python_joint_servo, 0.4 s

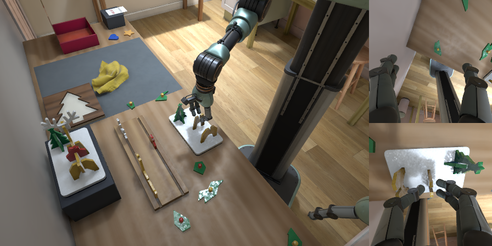R joints -29 6 111 1 -84 115, 250 -282 86, -2 -8 -100, -37 -92 8, 22, tips 0 -20 145, 12 19 147, -12 19 146. L joints 13 -4 102 -4 -114 89, 470 219 247, 0 0 -100, 0 -100 0, 126, tips 0 75 145, 12 -74 147, -12 -74 147. Torso joints 915. Base. Camera 778 23 762, -53 -37 -76, -58 81 0
right.servo_j([-0.499, 0.108, 1.942, 0.014, -1.462, 2.003])
right.gripper.move(0.022)
right.move_thumb(0.000, -0.020, 0.145)
right.move_index(0.012, 0.019, 0.147)
right.move_middle(-0.012, 0.019, 0.146)
left.servo_j([0.219, -0.064, 1.778, -0.069, -1.996, 1.556])
left.gripper.move(0.126)
left.move_thumb(0.000, 0.075, 0.145)
left.move_index(0.012, -0.074, 0.147)
left.move_middle(-0.012, -0.074, 0.147)
torso.move(0.915)
base.move(0.000, 0.000, 0.000)

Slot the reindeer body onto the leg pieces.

right.servo_j([-0.419, 0.124, 2.021, 0.036, -1.605, 1.751])
right.move_middle(-0.012, 0.019, 0.147)
left.servo_j([0.221, -0.064, 1.774, -0.069, -1.995, 1.557])
